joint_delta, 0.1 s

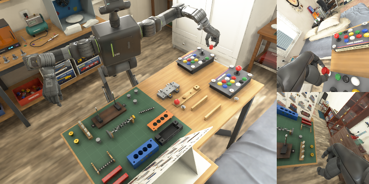R joints 112 100 -75 124 80 -86 40, 369 -459 993, 0 0 -100, 95 -30 0, 19, tips 14 23 124, 15 71 126, 6 43 74, -10 41 66, -22 39 60. L joints 99 111 -73 123 67 -84 58, 324 558 953, 1 0 -100, -68 -73 -1, 13, tips 15 -27 124, 15 -65 126, 7 -45 64, -10 -42 58, -22 -41 52. Torso joints 192. Base. Camera 1227 -315 1735, -67 23 -70, 41 90 -10

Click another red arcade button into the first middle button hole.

R499500499500499502500499t500501500i500499501m500500500r500500499l500501500 L508557473524512540467487t501491498i501508498m500500500r500500500l500500500 T501 B500500500
